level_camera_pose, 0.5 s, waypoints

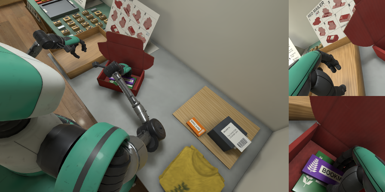R -105 703 562, 0 100 3, 31 -3 95, 40, tips 15 13 125, 21 67 125, 4 68 126, -12 69 122, -28 63 109. L -337 601 650, 8 98 16, -45 17 -88, 37, tips 15 -21 125, 23 -73 126, 7 -73 125, -10 -40 67, -21 -39 60. Base. Camera 734, 4 85 52, 100 -4 0
R474676391500600503531497595040t500500500i500500500m500500500r500500500l500500500 L416650412508598516455517412037t500500500i500500500m500500500r500500500l500500500 B500500500

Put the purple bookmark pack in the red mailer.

R474677390500600502531498595045t500497500i500503500m500502500r500503500l500503500 L416650412508598516455517413038l500500499
